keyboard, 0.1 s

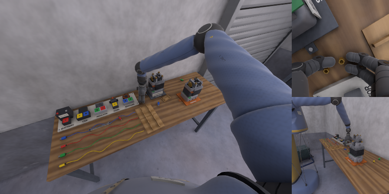R -31 789 684, 0 100 0, -15 0 -99, 23, tips 0 -23 159, 15 22 160, -15 22 160. Base. Head -4 47. Camera 792, 0 74 67, 100 0 0

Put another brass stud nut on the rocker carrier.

> a1 f1
